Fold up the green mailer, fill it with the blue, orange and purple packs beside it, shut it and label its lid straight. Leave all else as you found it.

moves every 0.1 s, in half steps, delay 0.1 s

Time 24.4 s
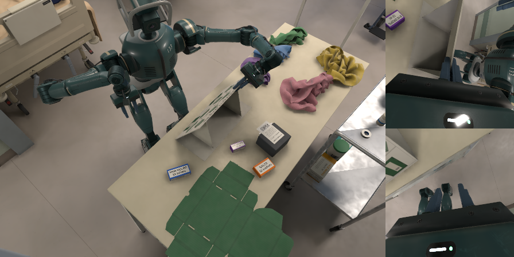C559 R429765430512598483417500444039e350730434 L546755460433572483433450555003e570744538

L500442498
L498436500
L498438500
L498450500
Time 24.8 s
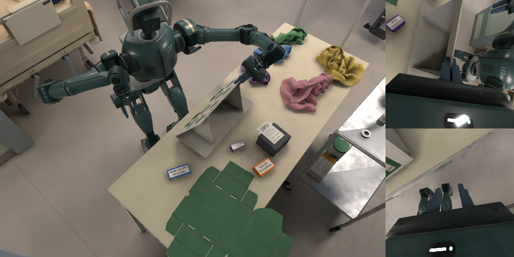C559 R429765430512598483417500444039e350730434 L546745459433573483432451555003e568739534

L500466500
L500484500
hold
hold
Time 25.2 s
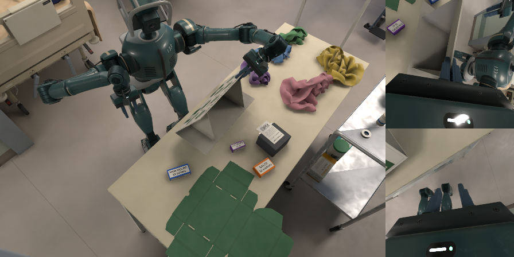C559 R429765430512598483417500444039e350730434 L546737459433573483432451555003e567736532

R519504497500494500538 L500498512500494502500
R539510494500488500500 L498498524500486502500e511502546
R568516490498480498500 L500498542497478504500
R591520488498472498500 L497498558500470502500
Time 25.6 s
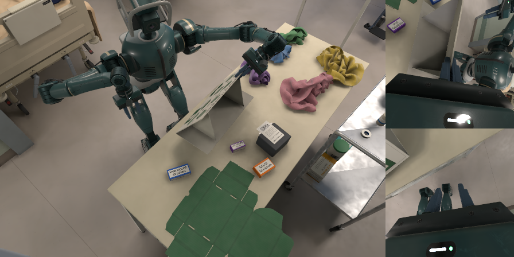C559 R433766430512598483420500441039e353728432 L546737462434573480430451551003e568736536

R605522486498468498500 L498498564500466502500
R610524484499466496500e590466469 L498496566500466502500
R610524484499466496500 L498496568500466502500
R605524486499466496500 L498496568500466502500
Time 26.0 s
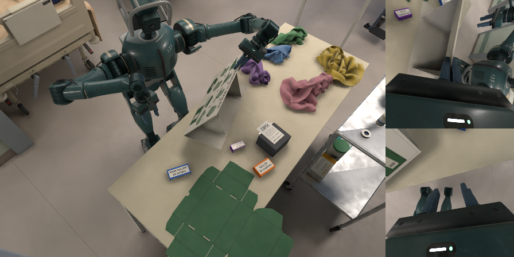C559 R454771427517598486435500424055e370720425 L545737475441572463419451533003e570740557

R607524486499466496500 L500498565500466502500
R608522484497468495500 L501498561500466502500
R608522484497468495500 L504498555500466502500
R607524486499466496500e593514490 L504496551500466502500
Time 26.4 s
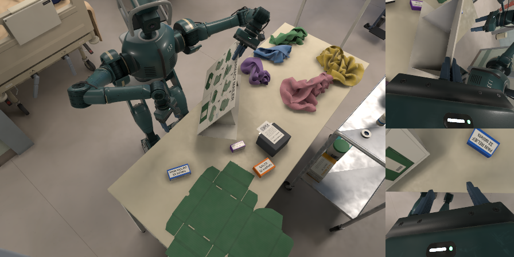C559 R477776423521597490455501411077e391719420 L545737489453573449413451509003e568744576

R608524484499466496500e592518496 L507496548500466502500
R608522484499468496500 L507496546498466502500
R605522486499468496500 L509498546498466502500
R599522487497468495500 L507498546498466502500
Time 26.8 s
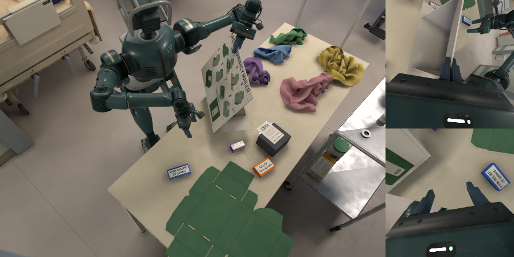C559 R503782420525597496482501402077e417725419 L547737501470573438415451483003e562750590

R578516490497474495500 L507498546498466502500
R554510492499484496500 L507498546498466500500
R525504496500492498500 L508498542498466500500
R509500497 L509498534498464502500
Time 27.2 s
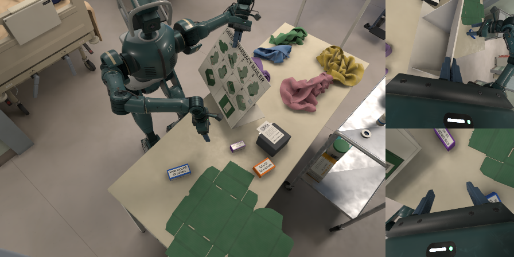C559 R517786418527596500497500400077e427730420 L549737509486572433421451464003e558754596

L508496526498466502500
L507498519498468500500
L508504513498470500500
L508514511498472500500
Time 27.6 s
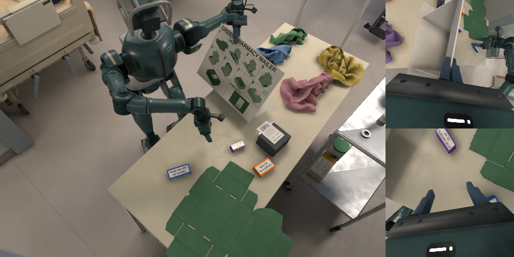C559 R518786418527596500498501400077e428730421 L551737515504572431433451444003e556756600

L505532507498482500500e483524516
L501550504498490500500e474534526
L500562502
L500564502500498500500
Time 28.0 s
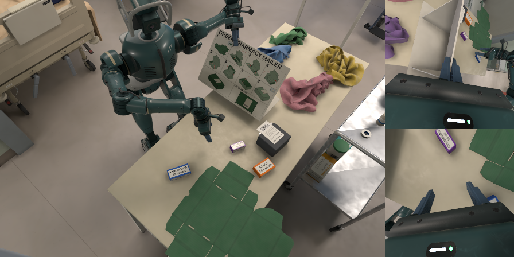C559 R518786417527596500498500400077e428730421 L552744517515572432442450435003e552760604

L500552502
L500534502
L500516502
L500504500500500500529
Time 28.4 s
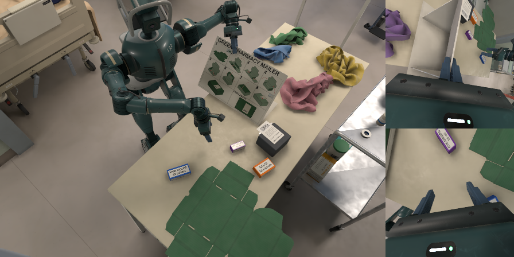C559 R518786418527596500498500400077e428730421 L552755517515572432443451434003e545766610

hold
hold
hold
hold
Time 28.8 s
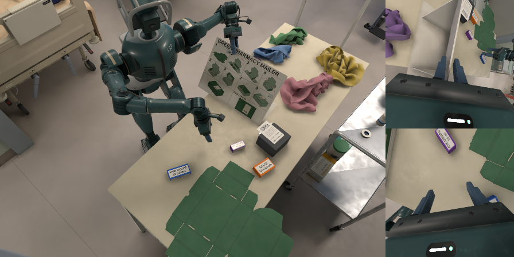C559 R518786417527596500498500400077e428730421 L552756517515572432443450434023e545766611

hold
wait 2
L500500502
L497490510
L495476521
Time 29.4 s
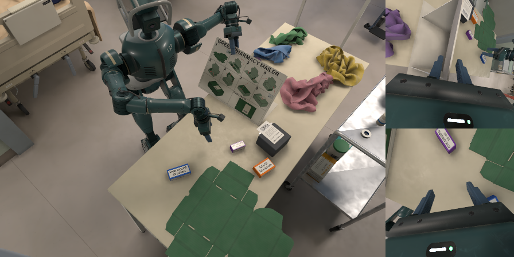C559 R518786418527596500498500400077e428730421 L552755518515572432443451434032e545766611

L491460535
L489444545
L490432539
L494428529
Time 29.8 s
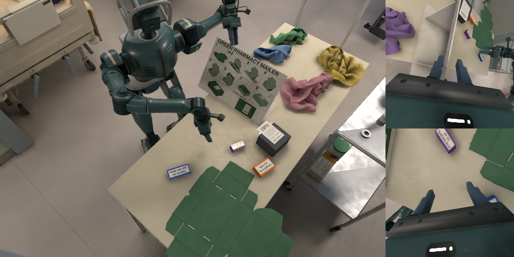C559 R518786418527596500498500400077e428730421 L550746525516572432443451434032e546766610

L495442517
L497460508
L499480504
hold
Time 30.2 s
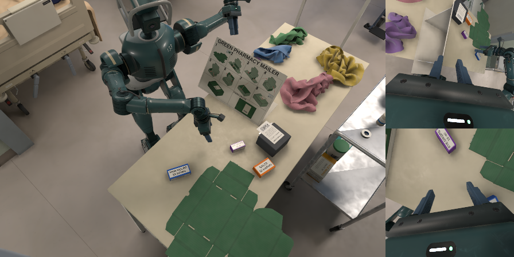C559 R518786418527596500498500400077e428730421 L549735529516572433443451434032e552759604

L500500500
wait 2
B500498501
B500495502
B500492504
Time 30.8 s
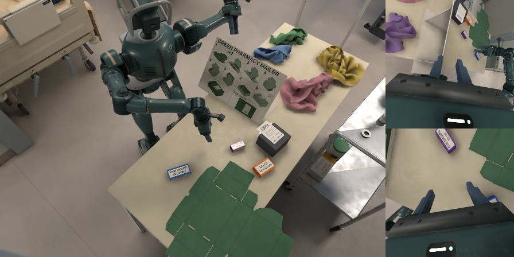C559 R518786417527596500499500400077e428730420 L549735529516572433443451434032e552759604

B500489506
B501486507
B501482509
B501479510
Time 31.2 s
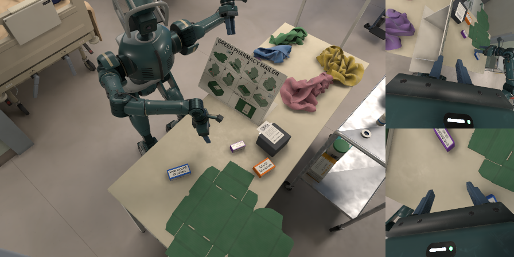C559 R516786416527596500500500400077e426730418 L545734528517572433445451433032e547759603

B500476512
B500474513
B501472514
B502470515
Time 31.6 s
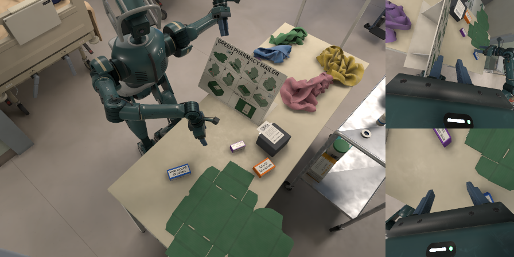C559 R510786412527596502505500400077e421730409 L535734525520572434447451431032e533759600

B502468516
B501466517
B501464518
B501463519
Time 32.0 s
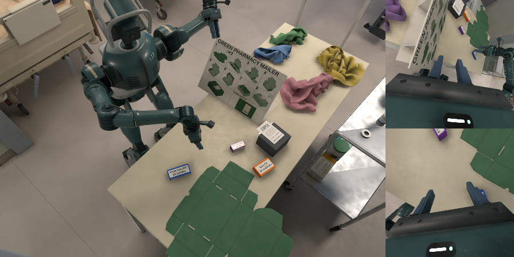C559 R506786408527596503509500400077e417730402 L525734522523572435451451428032e522759597

B501462520
B502461520
B502461519
B502460520
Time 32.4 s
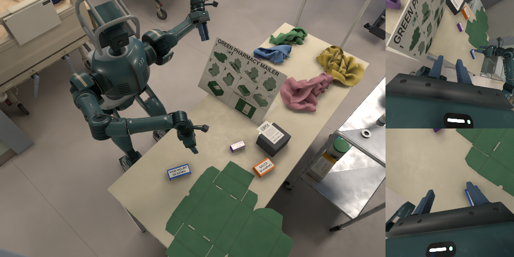C559 R499786402527596504515500401077e411730391 L512734517527572436455451426032e505759592

B501460520
B501461520
B501462519
B502463518
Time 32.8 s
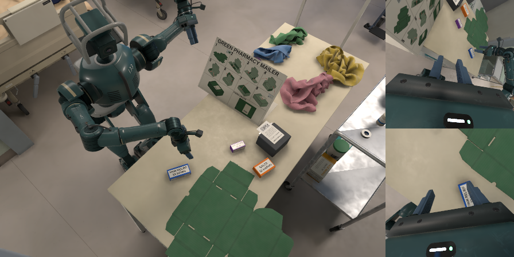C559 R493786395527596506521500402077e405730380 L499734511530572438459451423032e487759585

B502463518
B501465518
B501467517
B501469516
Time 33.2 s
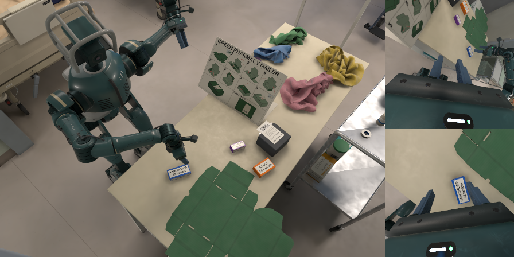C559 R488786389526596508526500403077e401730368 L487734505534572439464451421032e472759578

B501471514
B501474513
B501476512
B501479511
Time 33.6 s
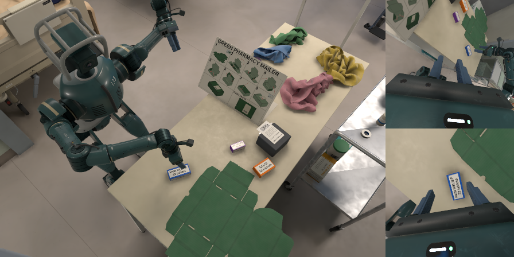C559 R484786384526596509530500405077e398730359 L479734499536572441467451420032e459759572

B500482509
B500485508
B500488506
B501491505
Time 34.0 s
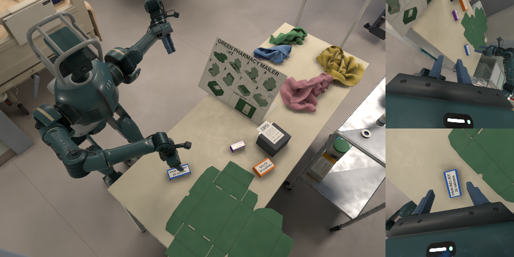C559 R482786381526596509533500406077e396730353 L473734496538572442469451419032e450759567

B500494503
hold
hold
hold
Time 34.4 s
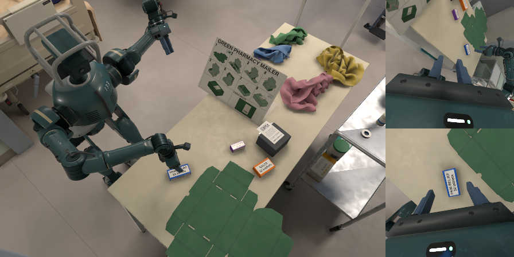C559 R481786380526596510533500406077e396730351 L472734495538572442470451418032e449759567

hold
hold
R498514500
R498532500
R498556498
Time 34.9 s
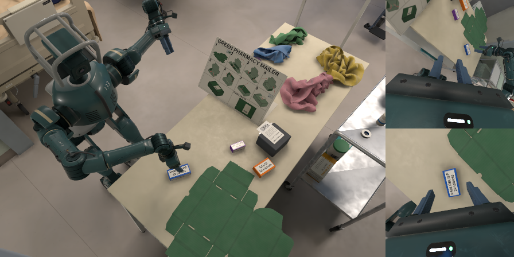C559 R481787380526596510533500406077e396731351 L472734495538572442470451418032e449759567

R497570495
R496564497
R498544498
R500520498
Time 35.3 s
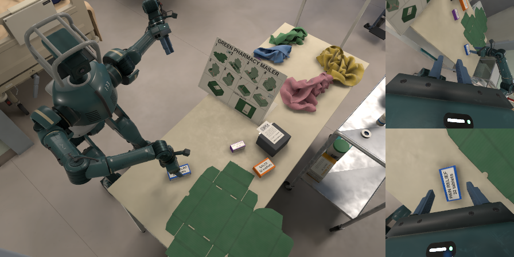C559 R481799380526596510533501406077e397736350 L472734495538572442470451418032e449759567

R500506500
hold
hold
R500510500498502500500
R500520500
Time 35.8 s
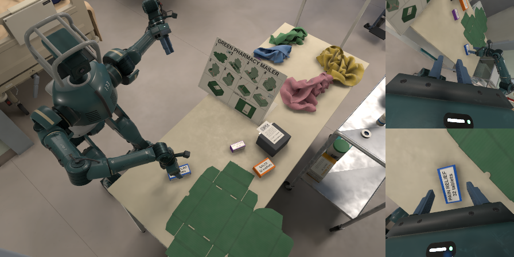C559 R481802380526596510533501406077e397738349 L472734495538572442470451418032e449759567

R502532502
R502540502
R502544500
R500538500
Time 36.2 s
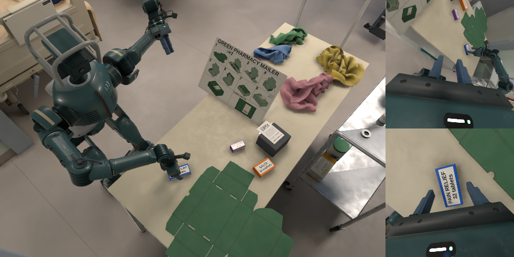C559 R481808380526596509533500405077e398740349 L472734495538572442470451418032e449759567

R500522500
hold
hold
R500500500500500500497
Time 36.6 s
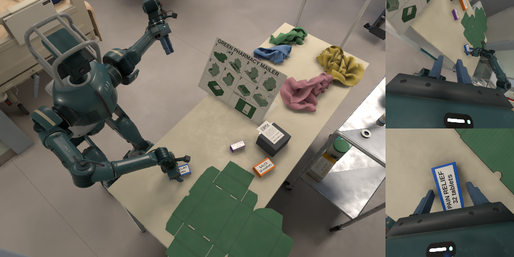C559 R481814380526596509533500405077e398743349 L472734495538572442470451418032e449759567

hold
R500500500500500500497
R500500500500500500497
hold
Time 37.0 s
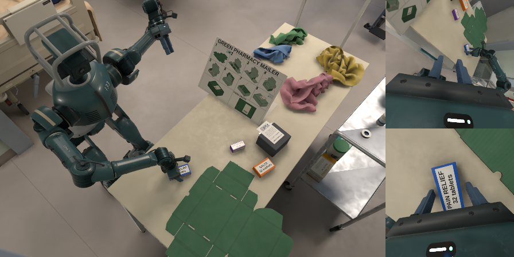C559 R481814380526596509533500405071e398743349 L472734495538572442470451418032e449759567

R500500500500500500497
hold
R500500500500500500497
hold
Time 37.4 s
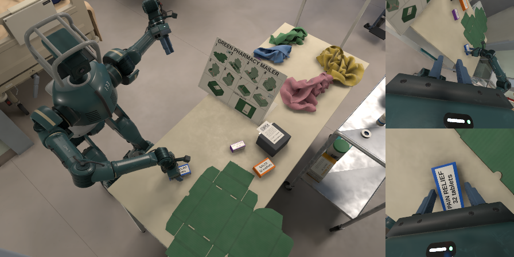C559 R481814380526596509533500405065e398743349 L472734495538572442470451418032e449759567

R500500500500500500497
hold
R500498500500500500497
hold
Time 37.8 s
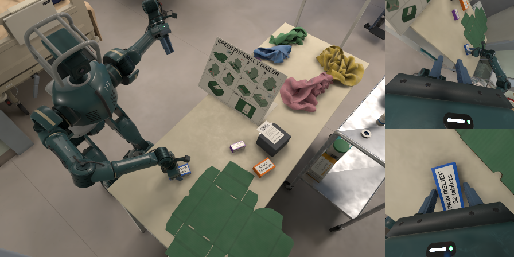C559 R481814380526596509533500405059e398743349 L472734495538572442470451418032e449759567

R500500500500500500497
hold
R500500500500500500497
hold
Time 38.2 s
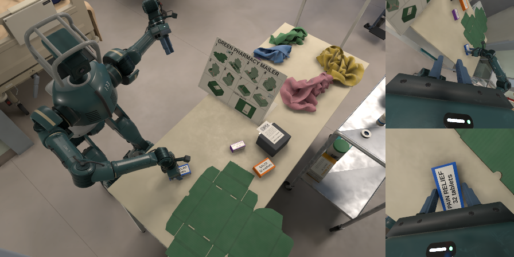C559 R481814380526596509533500405053e398743349 L472734495538572442470451418032e449759567

R500500500500500500497
hold
R500500500500500500497
hold
R500500500500500500497
hold
R500500500500500500497
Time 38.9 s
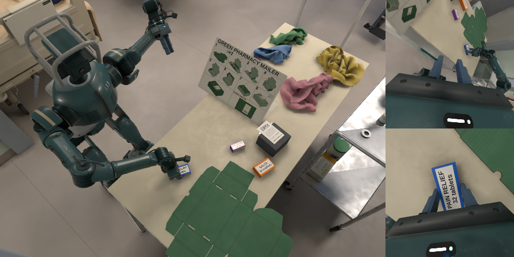C559 R481814380526596509533500405049e398743349 L472734495538572442470451418032e449759567

R500498500 L500502498500500500497
R500486500500500500497 L506508487502502498500
R496472499 L514516472506504499500
R478466497500494500500 L526530449510506498500
R455468493500488500500 L537540433513506496500
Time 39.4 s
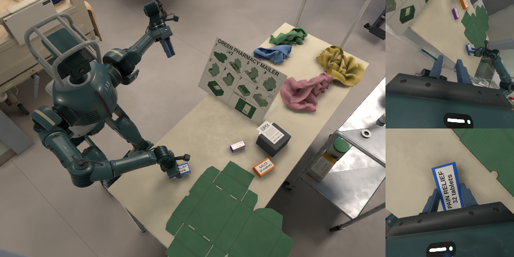C559 R480810380526596509533500406048e398742349 L474737491537574444468453418032e450758566

R429478485500482500500 L540544423515508494500
R410494482500478500500e426484452 L540546421515508494497
R401500483502476500500 L540546421515508494500
R397502482502476502500 L542546421515508496497
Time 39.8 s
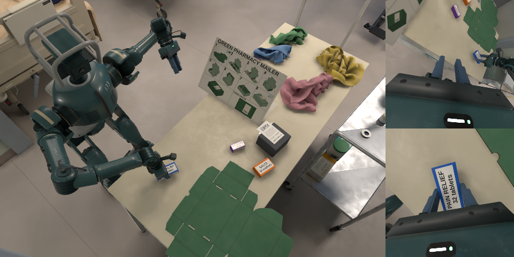C559 R464806377525596512546499411048e386738341 L482747475537578450461464415026e458752561

R397502482500476502500 L542546421515508496500
R397502482500476502500 L542546421515510494497
R399500483500476502500 L542546421513510494500e552482437
R402502481500476502500 L542546421515508494497e551482433
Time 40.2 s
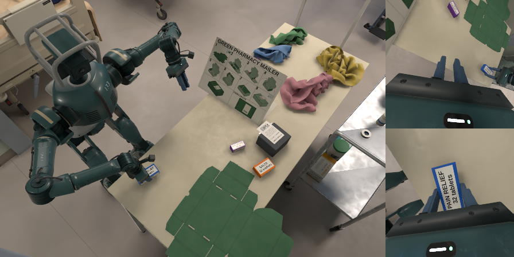C559 R442806373522596516561499421048e367738332 L491757458536583457454475415020e470748549

R412512483500478502500 L542546421515508494500
R429522487502482502500 L542546421515508494497
R460534494 L542544423515508494500
R484540498 L542546421515508494497
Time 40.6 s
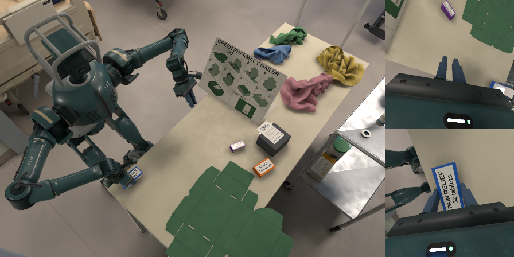C559 R425809370519596520572500430048e349741329 L500767441537586464448487415014e481745534

R498528498 L544546422515508496500
R500510498500500500500 L542544425513508496497e524500423
L531532444511506496500e515498442
L522520463507504495497e508500461
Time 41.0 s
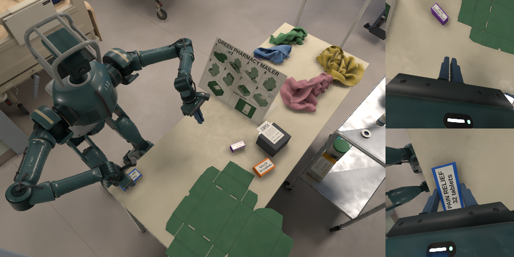C559 R424813370519596520572500431049e348744328 L508776425537588471443497418006e488745516

L511510479
R500500500500500500517
L502498500500500500500
hold
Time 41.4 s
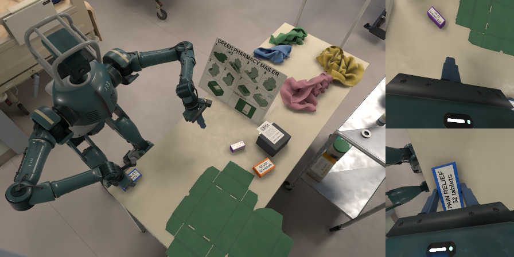C559 R424813370519596520572500431056e348744328 L510778421538588473442500419000e489745510

hold
R502498500 L500502498
R500482500 L508508487
R500462500e495480503 L521516471498500498500
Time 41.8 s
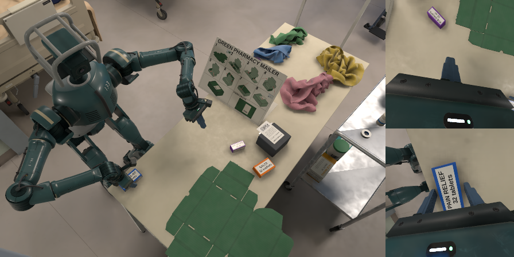C559 R424813370519596520572500431065e348744328 L511778421538588473442500419000e489745510

R503440496500502500500e491472505 L536526449497500493500
R507430491500506498497e489470506 L549534431495500493500
R518446476501516496500e491480505 L554540421493500493500
R528470464501526494497e492494501 L554542421493500491500
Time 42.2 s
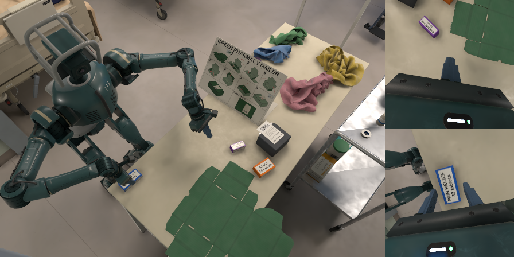C559 R426800369521596519569499428062e346739329 L519784409541586471442500419000e490748501

R533486454501532492500 L552544425495500491500
R534492449502534490497 L547552430495500491500
R536494447502534490500 L532568446
R536496449499536492497 L518578464e493534467
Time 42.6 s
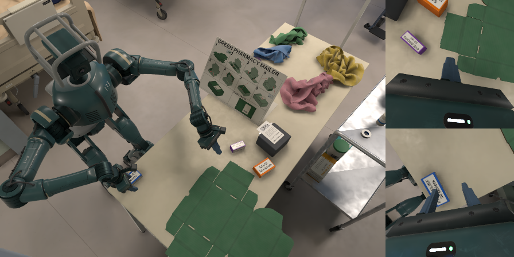C559 R433797359531594514550496414056e345738329 L529795393546583468442500418000e489753486

R536496451499534492500 L509566481498500498500e496526483
R534494449500534490497e506500501 L503548492e499520494
R534492447502534490500e506494501 L501524496
R534490449502534490497
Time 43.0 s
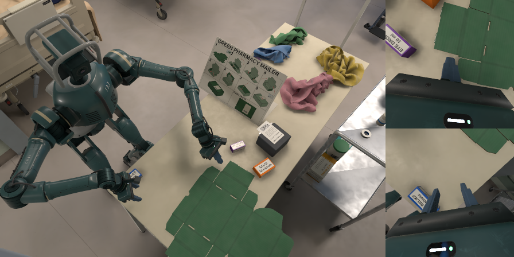C559 R440796347539592505526494404050e346739329 L531807389547582467442500418000e488759481

R532498448499534492500
R534496449499536492497
R534494449502534490500
R534492449502534490497
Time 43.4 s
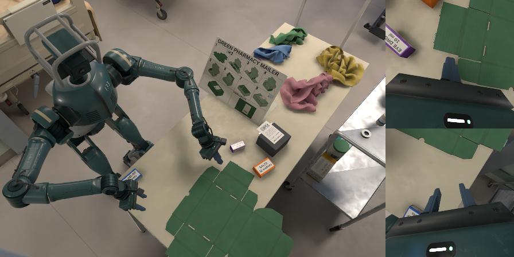C559 R448795336545589494500494400044e349738330 L531808389547582467442500418000e488759481

R532492446500536490500
R534494449499536492497
R532494448499534492500
R532494448500534490497
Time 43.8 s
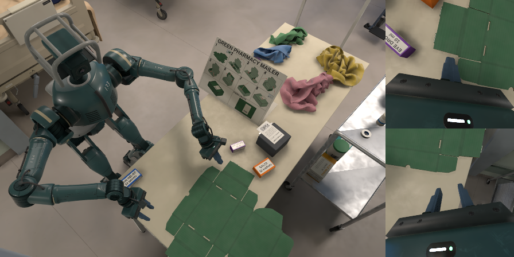C559 R455794325548586483473495404038e354738330 L531808389547582467442500418000e488759481

R532494446502534490500e531492507
R532496448502534490497
R534506452499530492500 L500502500
R533524456499524494497
